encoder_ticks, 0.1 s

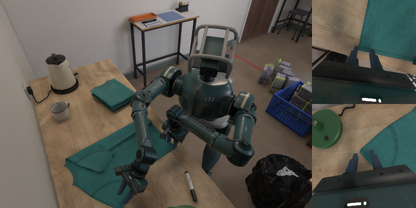R joints 105 -3 -109 44 -98 72 -112, 691 -32 937, 55 -17 -82, -31 -95 0, 36. L joints 99 14 -82 109 101 -97 78, 342 -14 916, 0 0 -100, -30 -95 0, 34. Torso joints 262. Base. Camera 923 280 1767, -61 -41 -67, -56 83 0
3243,2013,812,2553,932,2871,775,36,3169,2208,1115,3283,3197,949,2940,34,262,0,0,2048

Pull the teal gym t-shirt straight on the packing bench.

3243,2013,812,2551,932,2870,774,36,3169,2199,1114,3279,3196,950,2943,34,262,1,4,2048
